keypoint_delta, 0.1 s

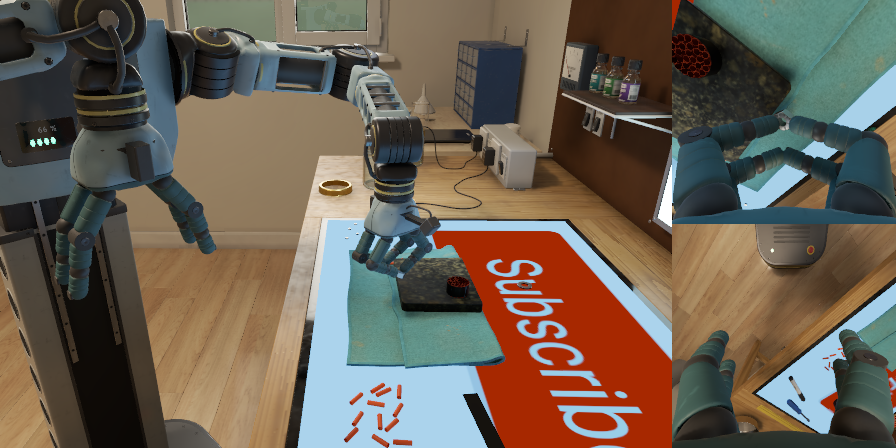R -200 230 461, 0 100 0, 73 0 68, 112, tips 19 -66 131, 19 66 131, -19 66 131, -19 -66 131. L 84 400 726, 0 100 0, -82 0 -57, 7, tips 19 12 108, 19 -12 109, -19 -6 108, -19 6 109. Camera 449, 0 39 92, 100 1 0

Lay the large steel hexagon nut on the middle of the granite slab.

R500500500 L542506539507500504495500496t500499499i500504498m500504498r500496498
